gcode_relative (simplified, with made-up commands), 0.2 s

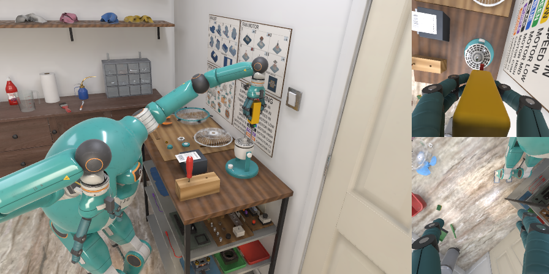R 323 -380 276, -12 0 -99, 0 100 0, 126, tips 0 -75 146, 12 74 147, -12 74 147. L 525 471 319, -1 0 -100, 64 77 -1, 36, tips 0 27 145, 12 -25 146, -12 -27 147. Base. Camera 749 -791 821, -31 84 -44, 93 36 3

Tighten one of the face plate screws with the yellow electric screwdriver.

T2 G91 G1 X-0.8 Y0.0 Z-4.0 A0.0 B0.0 C0.0 S21.0
